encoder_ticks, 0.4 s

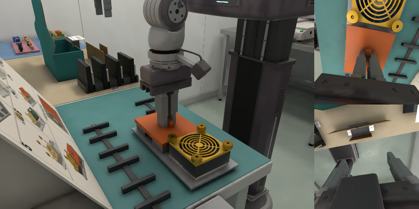R joints 43 9 44 91 0 35 -43, 323 -433 1059, 0 0 -100, 0 -100 0, 94. L joints 5 40 41 81 -3 17 -92, 440 223 903, 0 2 -100, 100 0 0, 11. Torso joints 839. Base. Camera 698 618 1173, -46 -77 -45, -85 52 -2
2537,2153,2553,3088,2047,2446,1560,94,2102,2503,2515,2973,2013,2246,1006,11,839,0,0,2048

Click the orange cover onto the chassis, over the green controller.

2539,2152,2554,3089,2048,2445,1557,94,2104,2497,2514,2978,2023,2249,995,0,839,0,0,2048
